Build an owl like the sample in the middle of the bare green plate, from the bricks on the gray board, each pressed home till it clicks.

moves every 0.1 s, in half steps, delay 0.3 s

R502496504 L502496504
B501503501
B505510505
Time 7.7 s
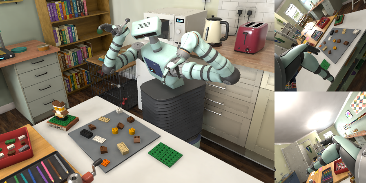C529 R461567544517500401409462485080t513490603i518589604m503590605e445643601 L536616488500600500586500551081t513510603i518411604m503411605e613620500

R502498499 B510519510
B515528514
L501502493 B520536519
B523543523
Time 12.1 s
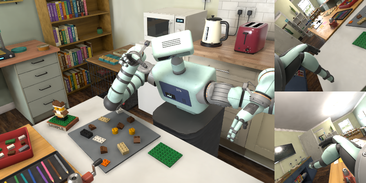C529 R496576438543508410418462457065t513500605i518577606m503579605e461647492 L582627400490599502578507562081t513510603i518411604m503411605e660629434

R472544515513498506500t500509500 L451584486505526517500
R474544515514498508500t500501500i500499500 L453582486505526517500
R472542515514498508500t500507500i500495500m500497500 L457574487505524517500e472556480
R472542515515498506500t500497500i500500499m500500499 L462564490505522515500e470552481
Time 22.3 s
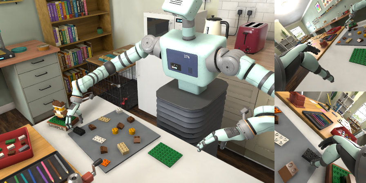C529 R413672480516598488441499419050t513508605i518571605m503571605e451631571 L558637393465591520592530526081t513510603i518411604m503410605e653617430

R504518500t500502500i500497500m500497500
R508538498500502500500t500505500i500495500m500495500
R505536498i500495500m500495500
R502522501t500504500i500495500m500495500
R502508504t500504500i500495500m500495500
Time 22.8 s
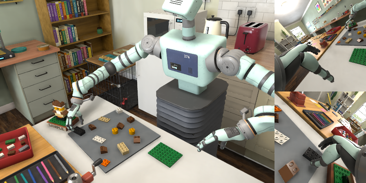C529 R414676479516598488441499419048t513509605i518569605m504570605e451632571 L558637393465591520592530526081t513510603i518411604m503410605e653617430

R502500504t500504500i500495500m500495500
Rt500504500i500495500m500495500
Rt500504500i500495500m500495500
Rt500505500i500495500m500495500
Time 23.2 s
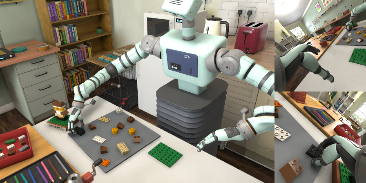C529 R414680479516598488441500420036t513514605i518563605m504563605e453635570 L558637393465591520592530526081t513510603i518411604m503410605e653617430

Rt500500499i500495500m500495500
Rt500503499i500499499m500499499
Rt500509498i500497499m500499499
Rt501514498i500496499m500499499
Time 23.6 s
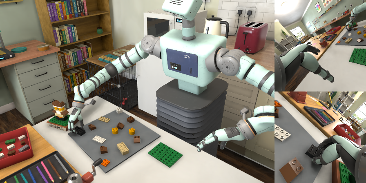C529 R414680479515598488441499420029t513517605i518559605m504559606e453635570 L558637393465591520592530526081t513510603i518411604m503410605e653617430

Ri500494499m500497499
R502496501m500496499
R505488498i500492498m500495499
R514476496
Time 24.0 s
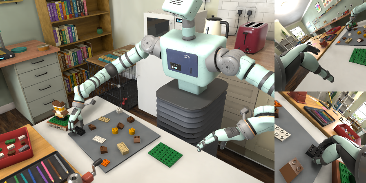C529 R414680479516598488441499420027t513519604i518559605m504559605e453635570 L558637393465591520592530526081t513510603i518411604m503410605e653617430

R531470490
R549468482
R569470475500502500500
R584476470499504497500
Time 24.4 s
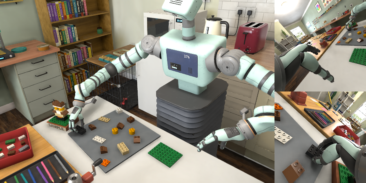C529 R416677478515598488441499420027t513519605i518558605m503559605e452634571 L558637393465591520592530526081t513510603i518411604m503410605e653617430

R589480468499504497500e513522477
R590484466500504500500
R591486465
R591488465500502500500
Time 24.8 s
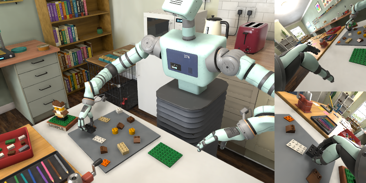C529 R432672472516598487439500421027t513518605i518558605m503559606e453635570 L558637393465591520592530526081t513510603i518411604m503410605e653617430

R590492466500504500500
R590494466
R592494467499502497500
R592494467499504497500
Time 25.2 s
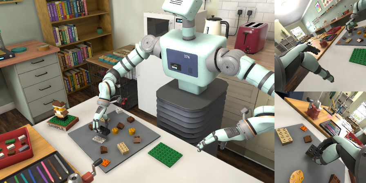C529 R452670464515598487437499423027t513518605i518558605m503559606e456641562 L558637393465591520592530526081t513510603i518411604m503410605e653617430

R590496466500504500500
R590500466500504500500
R590502466
R590502466500502500500
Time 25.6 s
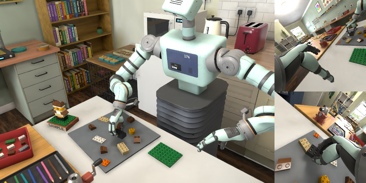C529 R473669456515598487435500424027t513518605i518558605m503559605e463646551 L558637393465591520592530526081t513510603i518411604m503410605e653617430

R590502466500504500500
R590504466e552508445
R592508467498504499500e535490442
R589510468e536488445
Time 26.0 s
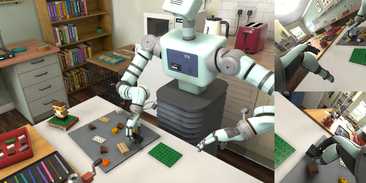C529 R493670448514598487433500426027t513518605i518558605m503558605e473651538 L558637393465591520592530526081t513510603i518411604m503410605e653617430

R579514471500502500500e547496453
R567516476500502500500e549500463
R548516484498502499500e534498476
R527516492498502499500
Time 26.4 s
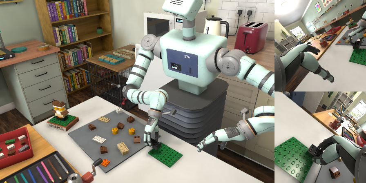C529 R513673440514598486431500428027t513518605i518558605m503558605e484651526 L558637393465591520592530526081t513510603i518411604m503410605e653617430

R513510498
R504504500
R501500503
hold
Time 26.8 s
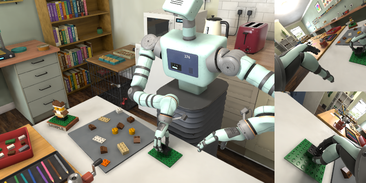C529 R522677436514598486429499429027t513518605i518558605m503558605e492651520 L558637393465591520592530526081t513510603i518411604m503410605e653617430

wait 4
R498498503
hold
hold
hold
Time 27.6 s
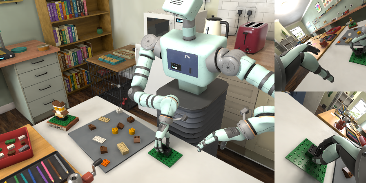C529 R523678436514598485429499429027t513518605i518558605m503558605e492651520 L558637393465591520592530526081t513510603i518411604m503410605e653617430

R504502500501500503500
R508506498
R507504499
hold
R498500503
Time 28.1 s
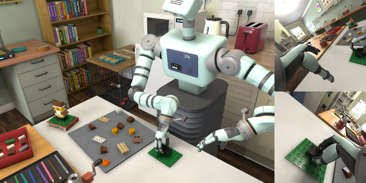C529 R522678436514598486429499429027t513518605i518558605m503558605e492651520 L558637393465591520592530526081t513510603i518411604m503410605e653617430

R498502503
hold
hold
R501500503499500502500t501514497i499491498m500494498
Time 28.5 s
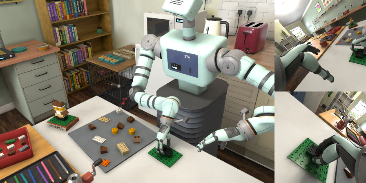C529 R523679436513598486430499429027t513518605i518558605m503558605e493651520 L558637393465591520592530526081t513510603i518411604m503410605e653617430

R501504503t502525492i499484495m500491496
R501508503t504533487i499478492m501488495
R499512502t504533486
R499516502t504534486m500487495
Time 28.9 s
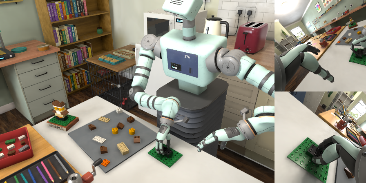C529 R523680436512598486430498429027t513519605i518558605m503558605e493651520 L558637393465591520592530526081t513510603i518411604m503410605e653617430

R499516502i499478491
R499514502
hold
hold
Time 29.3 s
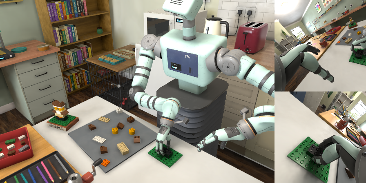C529 R523681436512598485430498429025t514520604i518557605m504558605e493651520 L558637393465591520592530526081t513510603i518411604m503410605e653617430

R501504503t501518495i498489497m500494498
R501496503500500500500t500501500i499500500m500500501
R501496503t500499500i500501500m500501500
R501496503497500501500t500499500i501501500m500501500
Rt500499500i501502500m500502500
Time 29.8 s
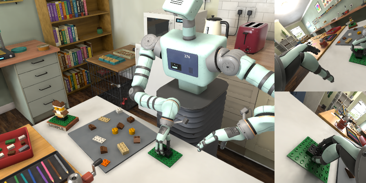C529 R523681436512598485430498429025t514519604i520557605m503558604e493652520 L558637393465591520592530526081t513510603i518411604m503410605e653617430

R501494503t500498500i500502500m500503500
R499484502t500492500i499509500m500509500e497492494
R499474502t499493500m500507500e498492492
R501470503t499496500i498505500e502494492
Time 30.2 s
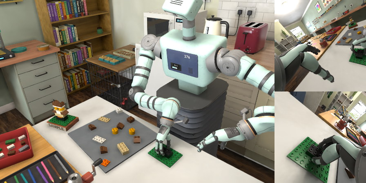C529 R523681436512598485430497429030t514517605i520559605m503559605e493652521 L558637393465591520592530526081t513510603i518411604m503410605e653617430

R501470503e504496493
R501470503e504496493
R500472504e504496493
R501482503
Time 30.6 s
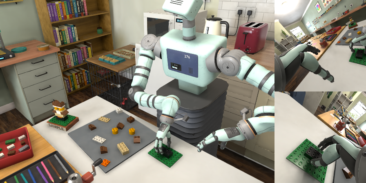C529 R523677436512598484430497429044t513510605i519567605m503567605e493651520 L558637393465591520592530526081t513510603i518411604m503410605e653617430

R499492502
hold
hold
R501498503
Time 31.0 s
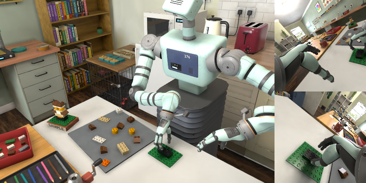C529 R523672436512598484430497429044t513510605i518567605m503568605e493651519 L558637393465591520592530526081t513510603i518411604m503410605e653617430

Rt499498500i499504501m500496499
Rt500492501i498511501m500485491
Rt500484500i496517500m501474476
Rt500482499i496517498m502474464
Rt500487498m502486470
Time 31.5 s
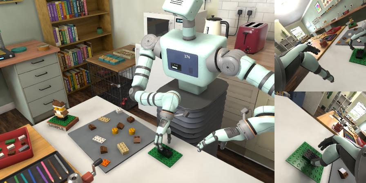C529 R523672436512598484430497429045t513509605i517570606m503565604e493651519 L558637393465591520592530526081t513510603i518411604m503410605e653617430

Rm501495481
Rm500499493
Rm500499496
R496496502t500503501i500498501
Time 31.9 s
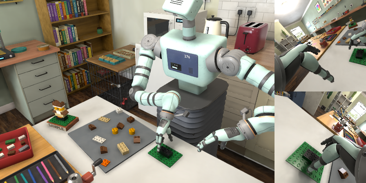C529 R523672436512598484430497429059t513491604i513588604m505538568e493651519 L558637393465591520592530526081t513510603i518411604m503410605e653617430

R480496498500498500500t500508501i499492501m500500499
R462496494499496497500t500511497i499489496
R438498492498492496500t500512491i500488491
R421498490498490496500t500511487i500489486
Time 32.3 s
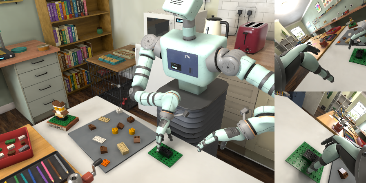C529 R522672436512598484430497429058t513491604i513587604m505537562e493650519 L558637393465591520592530526081t513510603i518411604m503410605e653617430

R408496487498492496500t500510489i500491490e434470515
R401496483498492496500t500504498i500498500
R400498482498490496500t500512498i501490499m500500498
R399500484498490496500t500502498i500498499m500499500
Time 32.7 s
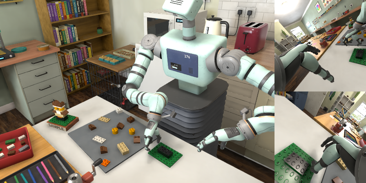C529 R508672433515598484434498425034t513507595i513570594m505537562e483648522 L558637393465591520592530526081t513510603i518411604m503410605e653617430

R399500484498492496500t500507498i501493497m500500499
R400502485498492496500t500497499i500504499m500500501
R400504485498492496500t500497499
R402508486498492496500
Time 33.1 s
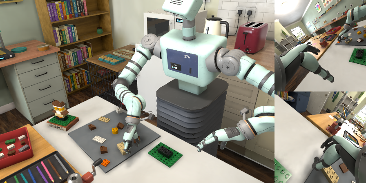C529 R485672429519597484440499420023t513515592i513564592m505536562e471641525 L558637393465591520592530526081t513510603i518411604m503410605e653617430

R417510488497492498500
R440510491497494498500
R465510496498496499500
R484508500
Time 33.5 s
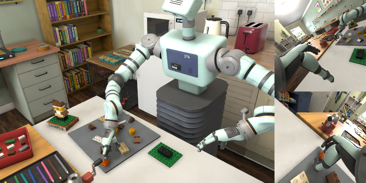C529 R464674425524596485445500417027t513512591i513567592m505536562e464634526 L558637393465591520592530526081t513510603i518411604m503410605e653617430

R496504502
hold
hold
hold
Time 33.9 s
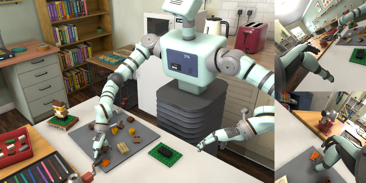C529 R457677423525596484447500415027t513512590i513567592m505536562e464632525 L558637393465591520592530526081t513510603i518411604m503410605e653617430

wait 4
R501520503498498499500
R501542503
R499536502500500500500
R499520502
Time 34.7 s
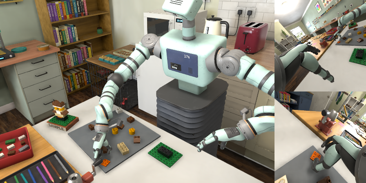C529 R457677423525596484447500415027t513512590i513567592m505536562e464632525 L558637393465591520592530526081t513510603i518411604m503410605e653617430

R500508504
R500502504
R501498503
hold
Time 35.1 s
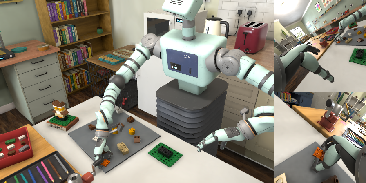C529 R457685423525595484448500415027t513512590i513567592m505536562e467635524 L558637393465591520592530526081t513510603i518411604m503410605e653617430

hold
Rt500504500i500495500
hold
Ri500495500
Rt501503500i501495500
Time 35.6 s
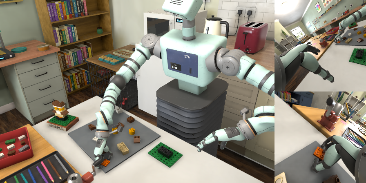C529 R457686423525596484447500415027t513512590i513567592m505536562e467635524 L558637393465591520592530526081t513510603i518411604m503410605e653617430

Ri501495500
Ri501495500
Ri500497500
Ri500498499m500500499
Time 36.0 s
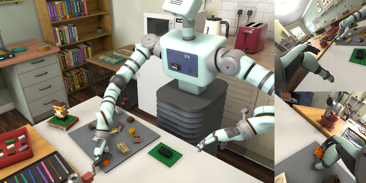C529 R457686423525596484447500415019t513516590i514560592m505536562e467635524 L558637393465591520592530526081t513510603i518411604m503410605e653617430

Rt499502499i500497498m500500497
hold
Rt500504499i501496499m500500497
Rm500500497
hold
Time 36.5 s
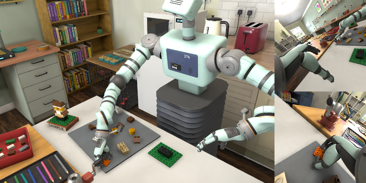C529 R457686423525596484447500415017t514517590i514557591m505537561e467635524 L558637393465591520592530526081t513510603i518411604m503410605e653617430

Rm500500497
Ri500495499
R502492504
R506482506m500501498
R518470505e488492505
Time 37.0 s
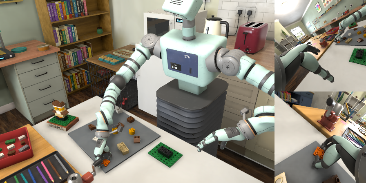C529 R457685423525596484447500415016t514518591i515558591m505537557e467635524 L558637393465591520592530526081t513510603i518411604m503410605e653617430

R536460509500502500500
R558458512500506500500
R574462515500508500500
R587470517500508500500
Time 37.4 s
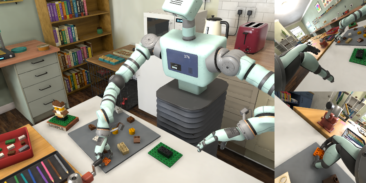C529 R459682424525596484447500415016t514519591i514558592m505537554e465634525 L558637393465591520592530526081t513510603i518411604m503410605e653617430

R590476519500508500500
R590482519501508498500
R591486517501508498500
R591490517500508500500
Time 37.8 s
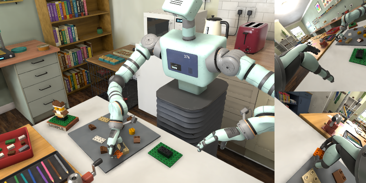C529 R474675426524596483443499418016t514519591i514558592m505538554e466637527 L558637393465591520592530526081t513510603i518411604m503410605e653617430

R591492517500508500500
R593496518500508500500
R593502518500508500500e551524483
R587508517500508500500e552522486
